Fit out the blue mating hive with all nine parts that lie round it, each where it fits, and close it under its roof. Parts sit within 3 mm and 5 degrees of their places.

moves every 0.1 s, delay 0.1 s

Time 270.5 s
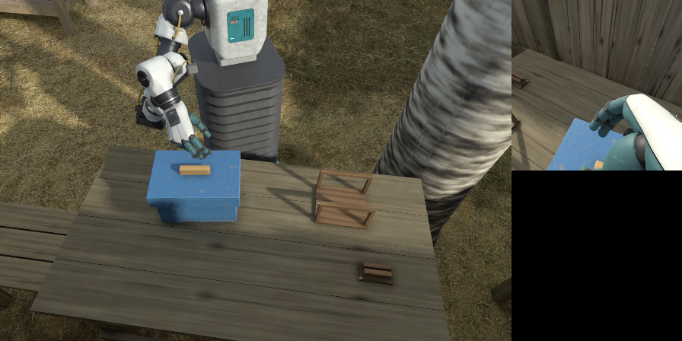C552 R464680416552585510504510401045t515516624i524577625m506577625r490540566l479539560e412705472

hold
hold
hold
hold
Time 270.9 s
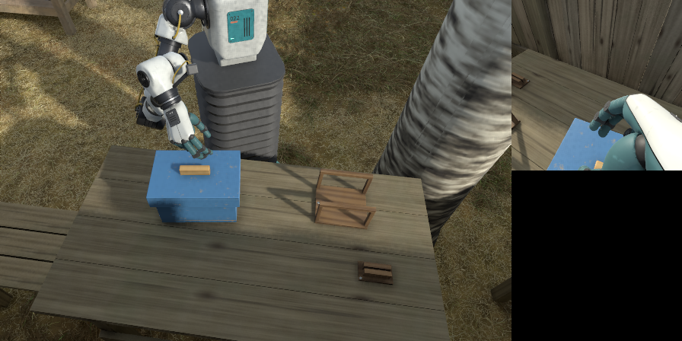C552 R464680416552585510504510401045t515516624i524577625m506577625r490540566l479539560e412705472

done
